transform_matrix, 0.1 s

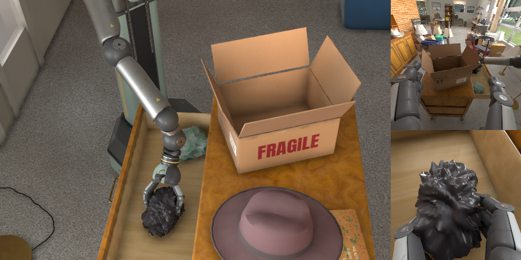R 720 -453 722, 30 -53 -79, -82 -56 6, 69, tips 0 -57 146, 23 36 147, 0 30 146, -23 30 147. L 483 234 1265, 68 -68 -29, -71 -70 -2, 126, tips 0 76 145, 23 -74 147, 0 -74 147, -23 -74 147. Camera 1693 -968 2174, -58 40 -71, 62 79 -6
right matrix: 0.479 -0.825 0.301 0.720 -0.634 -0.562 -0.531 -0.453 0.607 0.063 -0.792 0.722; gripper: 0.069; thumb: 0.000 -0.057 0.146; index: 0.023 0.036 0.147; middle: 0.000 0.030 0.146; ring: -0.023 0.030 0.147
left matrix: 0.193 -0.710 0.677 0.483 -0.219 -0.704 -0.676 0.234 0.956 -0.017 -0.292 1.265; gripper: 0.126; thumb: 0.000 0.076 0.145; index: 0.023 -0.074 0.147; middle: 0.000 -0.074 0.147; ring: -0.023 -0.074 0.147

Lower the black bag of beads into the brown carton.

right matrix: 0.481 -0.824 0.297 0.719 -0.633 -0.562 -0.533 -0.453 0.606 0.068 -0.792 0.721; gripper: 0.023; thumb: 0.000 -0.028 0.144; index: 0.023 0.017 0.143; middle: 0.000 0.012 0.143; ring: -0.023 0.010 0.142
left matrix: 0.192 -0.710 0.678 0.484 -0.219 -0.704 -0.675 0.234 0.957 -0.019 -0.291 1.265
